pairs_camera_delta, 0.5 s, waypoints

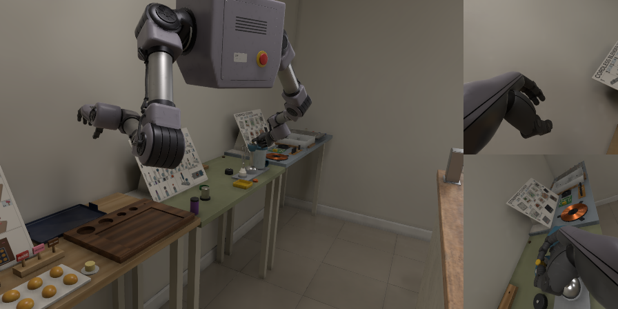R 115 -74 1939, -90 28 33, 35 1 94, 1, tips 14 34 108, 22 55 110, 5 45 67, -12 42 59, -27 39 54. L -477 -88 1199, -47 56 68, 28 83 -49, 40, tips 15 -19 124, 23 -74 125, 5 -75 125, -13 -75 122, -34 -75 109. Base. Camera 1393, 6 -97 -26

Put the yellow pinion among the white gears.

R: position x=+0 y=+6 z=+2 rotation rx=+0.1 ry=+0.1 rz=-0.5 grip=-1 thumb thumb_x=+1 thumb_y=+4 thumb_z=-2 index index_x=+0 index_y=-4 index_z=-2 middle middle_x=+0 middle_y=+0 middle_z=-1 ring ring_x=+0 ring_y=+0 ring_z=+0 little little_x=+0 little_y=+0 little_z=-1 | L: position x=+0 y=+1 z=+0 grip=-1 thumb thumb_x=+0 thumb_y=+0 thumb_z=+0 index index_x=+0 index_y=+0 index_z=+0 middle middle_x=+0 middle_y=+1 middle_z=+0 ring ring_x=+0 ring_y=+0 ring_z=+0 little little_x=+0 little_y=+0 little_z=+0 | base forward=+0 left=+0 turn_left=+0.0
